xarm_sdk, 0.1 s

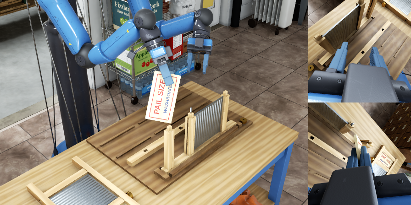R 618 -110 337, 52 -6 -85, 65 -62 44, 8. L 582 100 280, 37 -65 -66, -87 -49 0, 50. Base. Camera 1381 -1019 1055, -56 61 -56, 74 67 -1
right.set_servo_cartesian([618.4, -110.3, 336.6, 152.5, -16.8, 54.7])
right.set_gripper_position(72)
left.set_servo_cartesian([582.3, 100.1, 280.0, 180.0, -48.4, -60.6])
left.set_gripper_position(454)
base.move(0.0, 0.0, 0.0)

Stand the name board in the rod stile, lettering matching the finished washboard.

right.set_servo_cartesian([631.7, -114.8, 345.1, 159.6, -17.8, 58.4])
right.set_gripper_position(2)
left.set_servo_cartesian([582.2, 100.0, 280.1, 180.0, -48.4, -60.6])
base.move(-0.1, 0.0, 0.0)
